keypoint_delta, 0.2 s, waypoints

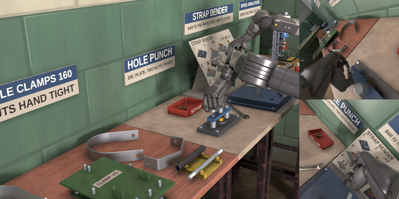R 398 413 1701, 0 100 0, -92 0 38, 13, tips 17 27 106, 17 67 108, 6 44 74, -9 40 66, -21 39 59. L 227 526 1340, 0 100 0, 82 0 57, 4, tips 17 -33 106, 18 -60 108, 6 -45 63, -10 -43 56, -22 -42 51. Base. Camera 606, -1 33 95, 100 4 0

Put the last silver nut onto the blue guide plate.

R500500500496499501504499498t500500500i500500500m500500499r500500499l500500500 L500512501496500496504500501t501493496i501508496m500500500r500500500l500500500
